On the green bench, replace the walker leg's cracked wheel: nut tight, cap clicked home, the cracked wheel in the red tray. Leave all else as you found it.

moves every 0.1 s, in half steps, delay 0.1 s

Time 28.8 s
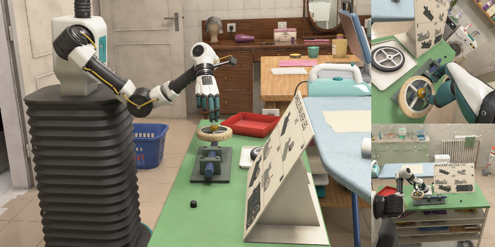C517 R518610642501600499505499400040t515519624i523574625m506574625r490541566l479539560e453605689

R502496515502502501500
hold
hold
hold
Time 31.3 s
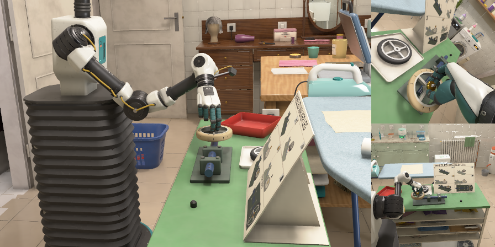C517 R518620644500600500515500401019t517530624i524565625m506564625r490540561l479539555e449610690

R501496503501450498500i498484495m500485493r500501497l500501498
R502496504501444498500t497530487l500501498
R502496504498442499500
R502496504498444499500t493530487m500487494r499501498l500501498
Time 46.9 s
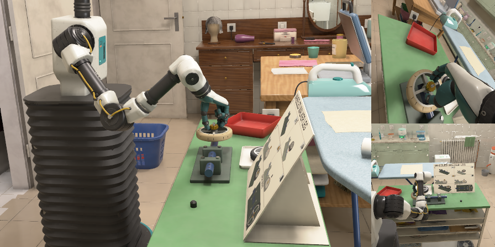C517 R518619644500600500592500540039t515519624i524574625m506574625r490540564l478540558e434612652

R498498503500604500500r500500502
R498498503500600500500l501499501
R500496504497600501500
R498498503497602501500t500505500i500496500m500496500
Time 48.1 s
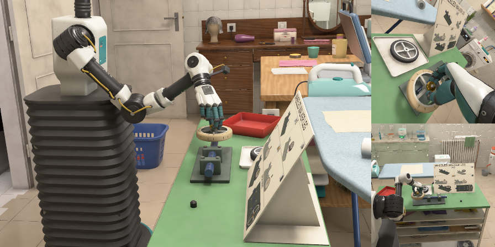C517 R518619644500600500538500407024t515527624i524567625m506566625r490540566l479539560e446612690

R499496502500396500500t500505499i500498500m500497499r500500499l500500499
R499496502500396500500t500512497i499495499m500493498r500500497l500500497
R499496502500396500500t501517495i499492498m500492497l501500497
R499496502501398498500r500500497
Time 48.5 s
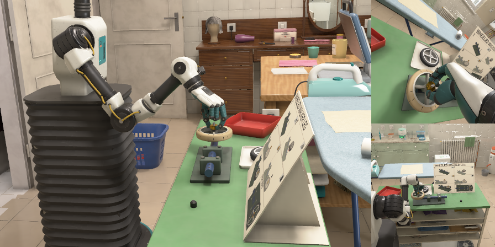C517 R518619644499600500591500459022t516529624i524566625m506565625r490540564l479539558e438618678

R499494502501400498500t500516496i499492498m500492498r500500497l501501497
R501494503501398498500t500516495
R501494503502396501500r500500497l500500498
R501496503502394501500r500501497l500500498
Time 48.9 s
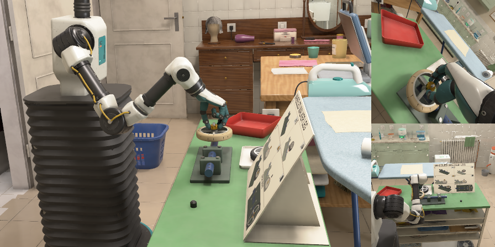C517 R518619644499600499591501541021t516529624i524565625m506565625r490540561l479540555e434612653

R501496503503396499500
R501494503503406499500t500511497i499495499m500495498r500500499
R501494503501440498500t500503500i500499500m500499500r500499501l500500501
R499494502501486498500t500499500i500502500m500502500
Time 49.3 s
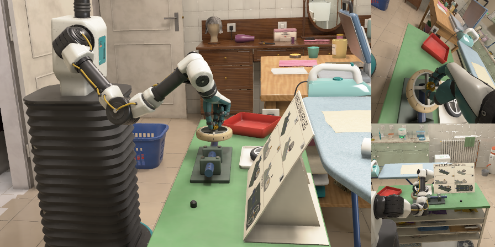C517 R519619644500600500549500587022t517528624i524566625m506564625r490540559l479540553e443602648

R496496502500544500500t499497500i500504500m500505500r500500501
R496498502500590500500t499495500i500507500m500508500r500500501l501500501
R496498502500608500500t499493499i500507500m500508500r500500502l500500502
R498496503500608500500t499494500r500499503l500500503
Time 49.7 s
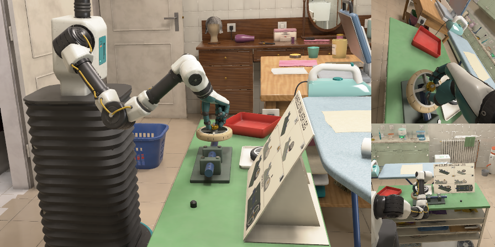C517 R518619644500600500586500551035t516522624i524572625m506572625r490540561l479539555e434610650

R500498504500606500500t499497500i500502500r500500502l500500503
R500498504498602499500r500500502
R498498503497600501500r500500502l500500502
R496496502499600502500t500505500i500496500m500497500r500501503
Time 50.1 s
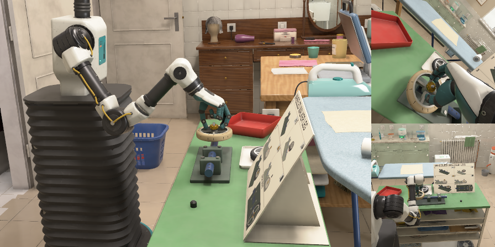C517 R518619644501600501597500477040t515519624i524574625m506574625r490540564l478539558e435618669

R498496503499604502500t500506500i500495500m500495500
R498496503499608502500i500495500l501500501
R500496504496608502500t500504500i500495500m500495500
R500498504496606502500t500504500i500495500m500495500
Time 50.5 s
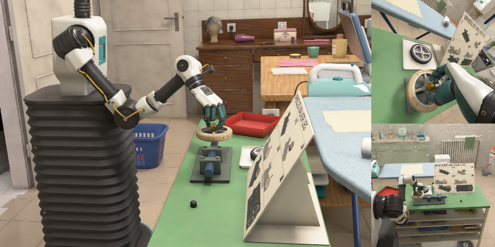C517 R518619644501600501561501421029t515525624i524569625m506570625r490541566l479539559e441616684

R500496504497570501500t500504500i500495500m500495500
R498494503499518502500t500504500i499500500m500495500
R496496502501462503500t500503499i499498499m500498499
R497496501499420502500t501509497i499494498m500495497r500500498l500500498
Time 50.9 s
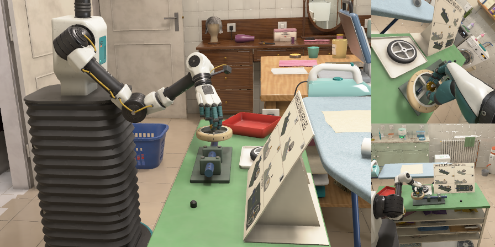C517 R518618644500600500530500405024t515527625i524567626m506566626r490541566l479539560e447612690

R497496501498400499500t501515496i499491498m500493497r500500497
R499496502498396499500t501516495i499490497m500493497l500500497
R499494502500394500500r500500497
R499494502500396500500m500493497r499500497l501500498
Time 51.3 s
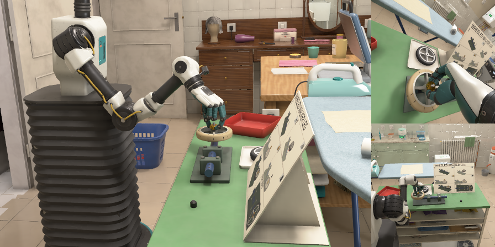C517 R518619644500600499590500457021t516529624i524565625m506565625r491541563l479539557e437618676

R499494502501398498500i499491498l501501498
R501494503501400498500t500516496m500493498r500500497l501501498
R501494503503400499500l500500498
R501494503502396501500r500501497l500500498
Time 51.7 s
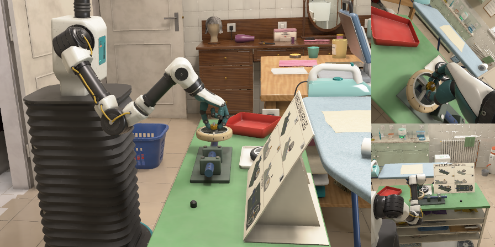C517 R518619644500600499596500529021t515528624i524565625m506564625r490541559l479540554e433614655

R499494502502394501500
R501494503503394499500l500500498
R501494503503418499500t500508498i499496499m500497499l500500499
R499494502501454498500t500500499i500501500m500501500r500499501l500500501
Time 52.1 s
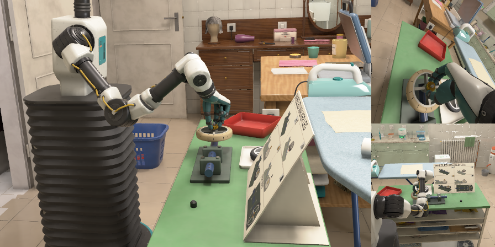C517 R518619644500600500552500585021t516528624i524565625m506564625r490541557l479540552e442603648

R499494502501482498500t500498500i500503500m500503500
Rt499496500i500504500m500505500
Rt499492500i500508500m500509500r500500502l500500502
Rm500507500r500500504l500500503
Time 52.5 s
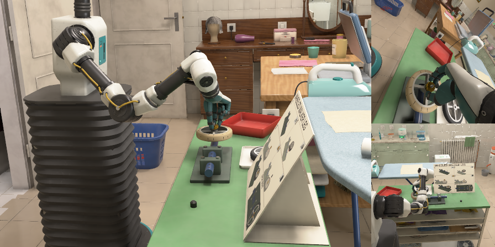C517 R519618644500600500545499589029t515525624i524568625m506568625r490540559l478540553e443601648

Rt500496500r500500504l500500503
Rr500500504l500500503
R498498503499536502500r500500502
R496500502499582502500r500500502
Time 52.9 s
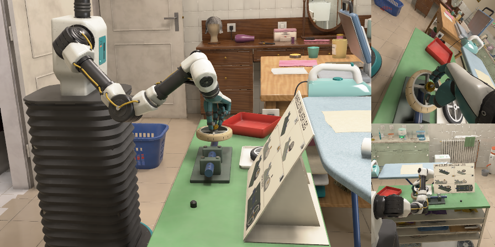C517 R519618644500600500554500584040t515519624i524574626m506574625r490540564l478540558e442603648

R496498502498608499500r500500502l501500501
R496496502499614497500
R497496505501610498500
R500498504500604500500l500499501
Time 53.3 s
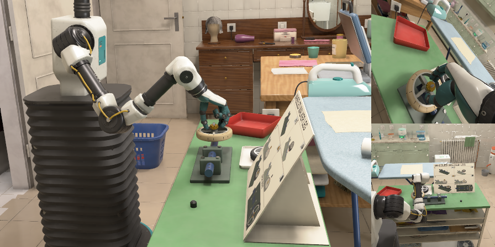C517 R518618644500600501598499519040t515519624i524574626m506574625r490540566l479540558e432615657

R500498504499604502500
R498496503499604502500
R498496503499604502500t500505500i500494500m500495500
R500496504498608503500
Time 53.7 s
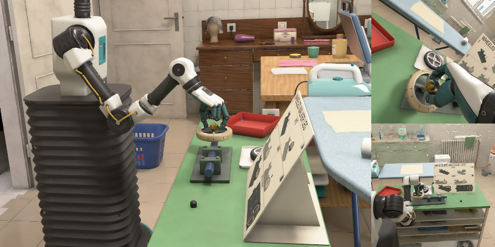C517 R518618644501600501584500446038t515520624i524573626m506573625r490540566l479539559e438618679

R499498506498614503500t500505500i499494500m500495500
R499498506498618503500t500504500i499494500m500495500
R501496505499608502500t500504500i500494500m500495500
R500494504497564501500t500504500i500499500m500495500
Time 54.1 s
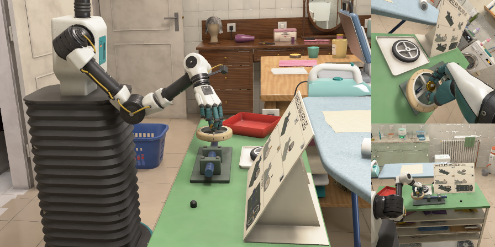C517 R518619644501600501517501401025t515526624i524566626m506567625r490540566l479539559e448610690

R498494503497508501500t500505500m500501500
R496496502499450502500t500501499i499497499m500499499
R496496502501408503500t500507498i499492498m500496498r500500499l500500499
R497496501500390500500t500512496i499489497m500492497r500500497l501500497
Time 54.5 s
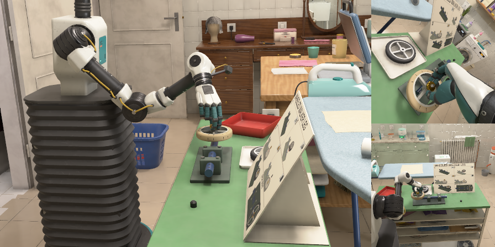C517 R518618644500600500542500409024t516528624i524566626m506566625r490540566l478539559e445613689

R499496502500388500500t500516495i499487497m500491497
R499496502498390499500r500500497l501501497
R499496502501394498500i498489497r500500497l501501498
R499496502501396498500t501516496r500500497l500500498
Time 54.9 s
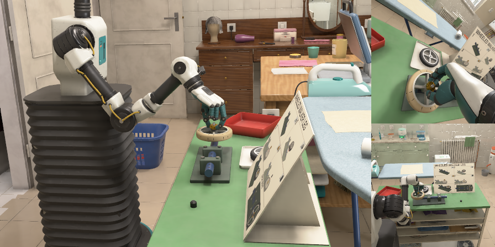C517 R518619644500600499591500458021t515528624i525564626m506565625r490540562l479540556e438618678

R499496502500398500500r500500497l500500498
R499494502500396500500
R499496502502392501500r500501497l500501498
R499496502502386501500
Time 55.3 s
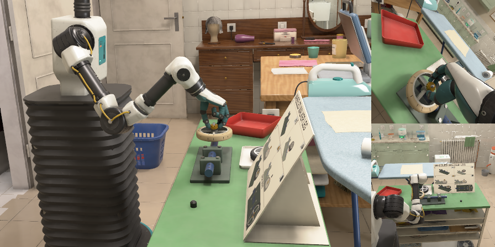C517 R518618644500600499591501542021t515528624i524564626m506564625r491540559l479540553e434612653

R499496502503386499500
R499494502503408499500t501509498i499495499m500497499
R499494502503446499500t499500500i500500501m500500501r500499501l500500501
R499496502500504500500t500498500i500502500m500502500
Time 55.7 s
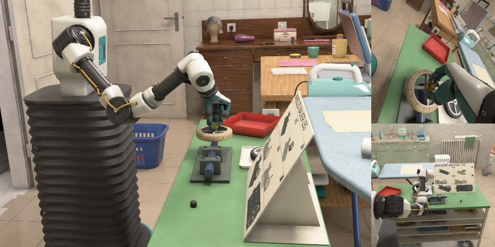C517 R518618644500600500548500588023t516527624i524565626m506565625r491541558l479541552e443602648

R499498502500566500500t499496500i500504500m500504500
R496498502500602500500t500492500i500510499m500509500r500500502l500500501
R496496502500614500500t500493500i499510499m500507500l500499504
R498496503501612498500t500496500i499505499r499501504
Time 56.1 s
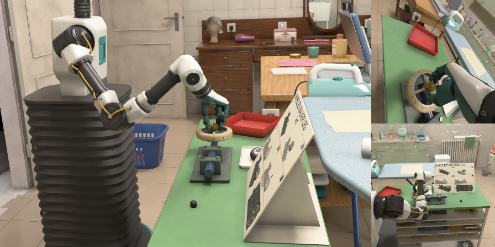C517 R518618643499600500591501542038t515520625i524574626m506573625r491540560l478540554e434611652

R500496504501606498500r500500504l501499504
R500498504500604500500t500501500i500499500m500501500r500500504
R498496503499604502500r500500502l500500502
R497498505498604503500t500505500i500497500m500497500r500500502
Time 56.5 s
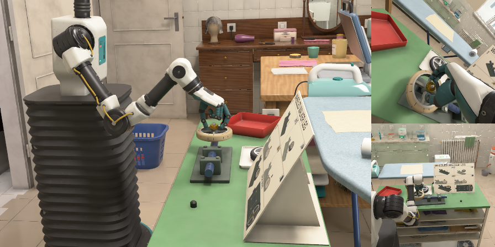C517 R518618644501600501597499476040t515519624i523575625m506574625r490540564l479539558e434617666

R498496503498608503500t500505500i500496500m500495500l500500501
R500498504498614503500t500505500i500496500
R500498504498616503500t500505500i500496500m500495500
R500496507499614502500t500504500i500496500m500495500
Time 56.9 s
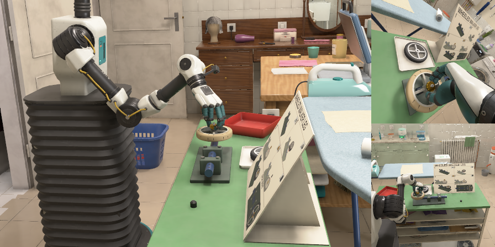C517 R518619644500600501549501413030t515525624i523570625m506569625r490540565l479539559e442615686

R500494504497576501500t500504500i500496500m500495500
R500494504497520501500t500502500i500496500m500498500
R498496503499460502500t500499500i500496500m500500499
R498496503499414502500t500504499i500499500m500497499
